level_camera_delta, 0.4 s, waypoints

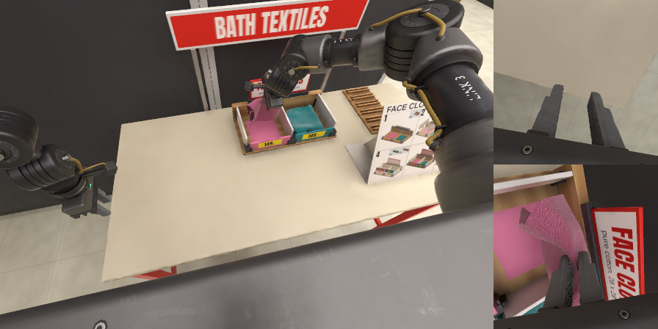R 72 536 626, -13 81 57, -20 -59 78, 9. L -393 549 206, 0 100 0, 31 0 -95, 30. Base. Head -12 58. Camera 721, 0 85 53, 100 0 0

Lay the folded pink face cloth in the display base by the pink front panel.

R490526544511501503497 L500500500500500499500 B500500500
